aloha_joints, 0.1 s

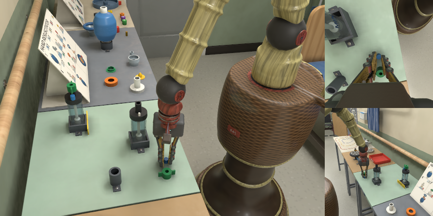R joints 1 16 43 95 0 26 128, 531 -10 24, 0 0 -100, -77 64 0, 15. Torso joints 188. Camera 976 507 759, -50 -62 -61, -79 61 4
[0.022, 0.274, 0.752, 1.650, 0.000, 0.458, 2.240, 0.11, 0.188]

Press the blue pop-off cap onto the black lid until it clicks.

[0.022, 0.267, 0.748, 1.654, -0.001, 0.465, 2.237, 0.00, 0.188]
